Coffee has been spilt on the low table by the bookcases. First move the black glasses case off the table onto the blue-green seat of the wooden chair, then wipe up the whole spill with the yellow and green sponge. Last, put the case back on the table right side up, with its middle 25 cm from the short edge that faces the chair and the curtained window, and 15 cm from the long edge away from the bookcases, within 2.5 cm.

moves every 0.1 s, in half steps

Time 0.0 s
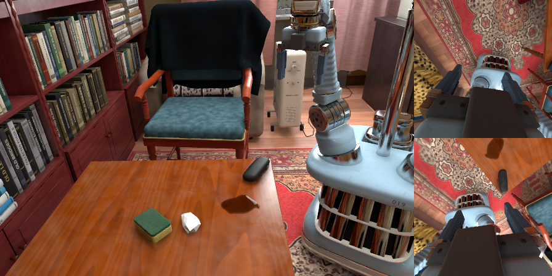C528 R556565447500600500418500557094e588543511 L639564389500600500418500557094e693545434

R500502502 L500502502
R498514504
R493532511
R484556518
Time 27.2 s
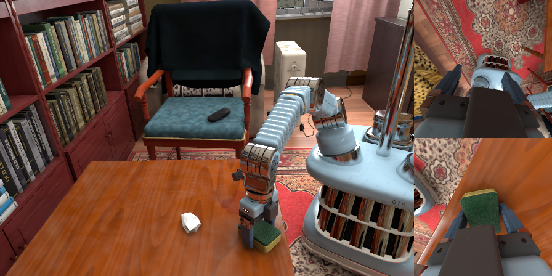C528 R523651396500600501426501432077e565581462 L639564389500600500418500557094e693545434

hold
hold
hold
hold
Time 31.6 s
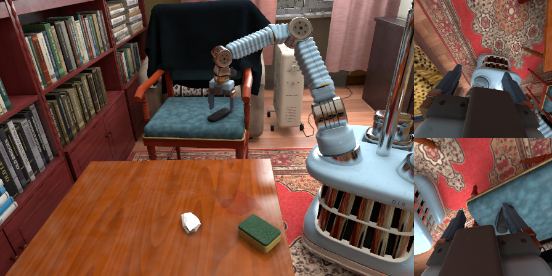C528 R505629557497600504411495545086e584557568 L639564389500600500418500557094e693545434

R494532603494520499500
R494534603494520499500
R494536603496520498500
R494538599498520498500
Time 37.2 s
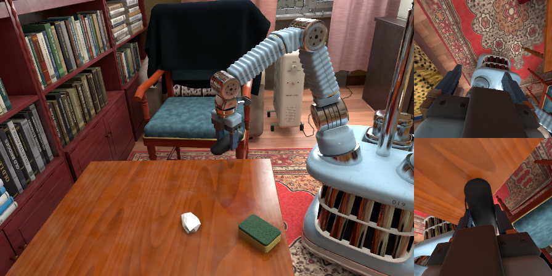C528 R507633481500599514430490571052e576548507 L639564389500600500418500557094e693545434

R499524389494500503500
R497528390492500501500
R497530392492500501500
R497534392492498501500
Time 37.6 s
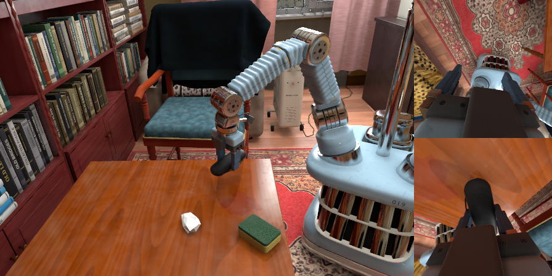C528 R507639458500599510430493571052e573553491 L639564389500600500418500557094e693545434

R497536390490498501500
R495536394488498499500
R496536398488498499500
R496536418490498499500e488540451
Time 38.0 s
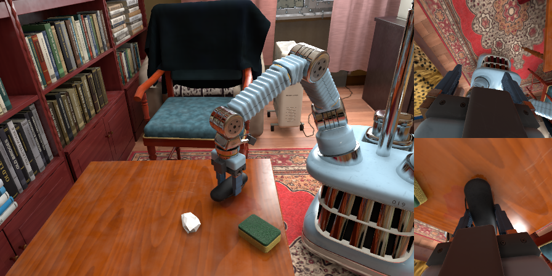C528 R506646439500600504429497570052e570562478 L639564389500600500418500557094e693545434

R499534442492500501500
R498526468494500501500
R499516488
R498508500
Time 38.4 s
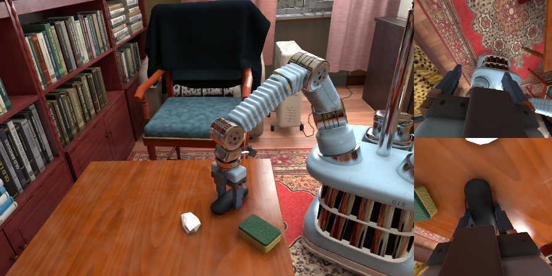C528 R506652430500600500429500570052e568567473 L639564389500600500418500557094e693545434

hold
hold
hold
hold
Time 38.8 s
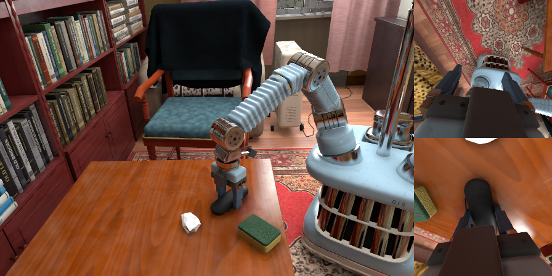C528 R506652431500600500429500570052e568567473 L639564389500600500418500557094e693545434

hold
R500500502
hold
hold
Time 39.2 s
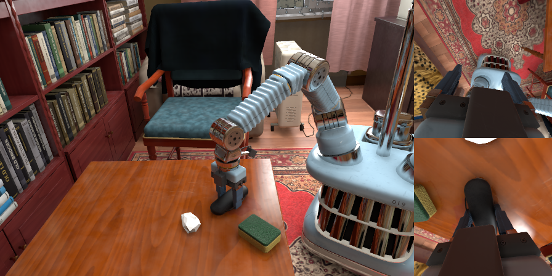C528 R506652431500600500429500570052e568567473 L639564389500600500418500557094e693545434

R500500502500500500527
hold
hold
hold
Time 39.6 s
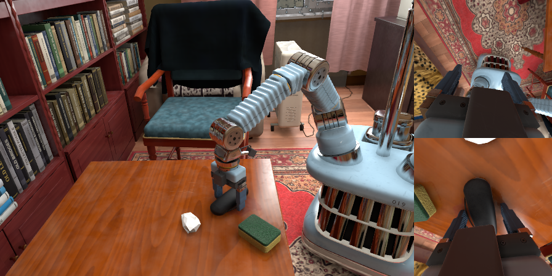C528 R506651431500600500429500570079e568567473 L639564389500600500418500557094e693545434

hold
hold
R502492502500500500503
R502478502
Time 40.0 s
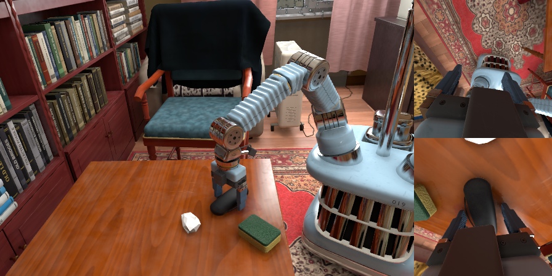C528 R506650431500600500429500570082e568567473 L639564389500600500418500557094e693545434

R504456503500500500504
R507434507
R514420512500500500504
R520416518
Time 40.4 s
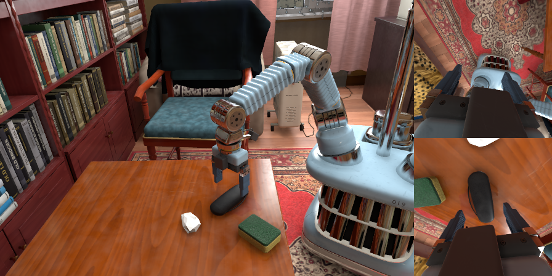C528 R508636433500600500429500570090e571562477 L639564389500600500418500557094e693545434

R525416523500500500503
R527420523
R525434521
R516456514
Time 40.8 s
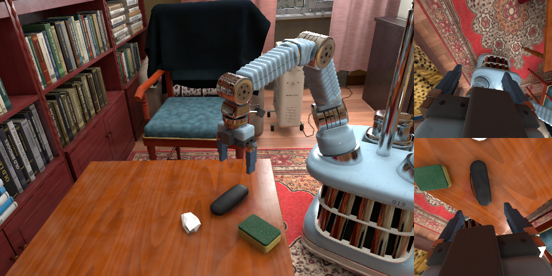C528 R513621437500600500429500570093e575555485 L639564389500600500418500557094e693545434

R509476509
R504490503
hold
hold
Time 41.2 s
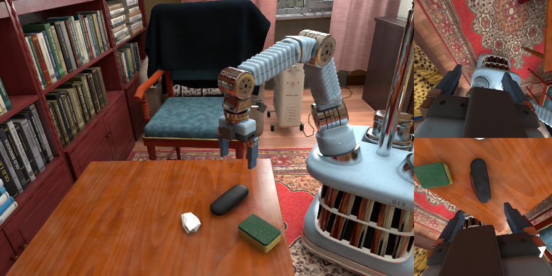C528 R513619437500600500429500570093e576554487 L639564389500600500418500557094e693545434

R500502502
hold
hold
hold
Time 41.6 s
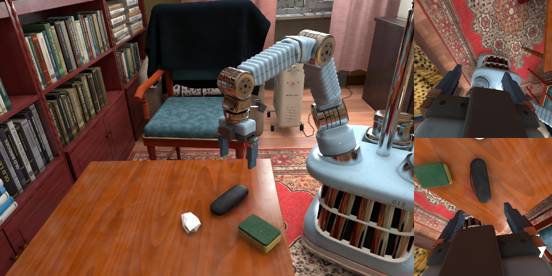C528 R513619437500600500429500570093e576554487 L639564389500600500418500557094e693545434

hold
hold
hold
hold
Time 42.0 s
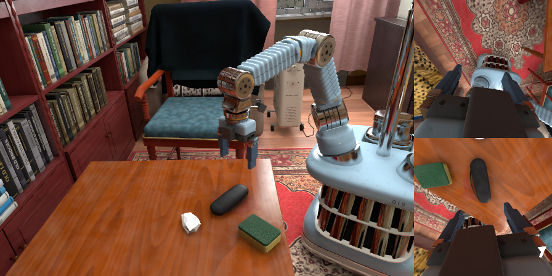C528 R513619437500600500429500570093e576554487 L639564389500600500418500557094e693545434

hold
hold
hold
hold
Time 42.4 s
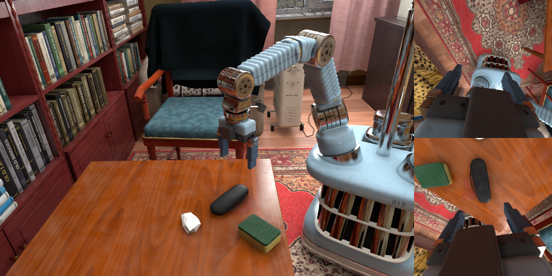C528 R513619437500600500429500570093e576554487 L639564389500600500418500557094e693545434

done
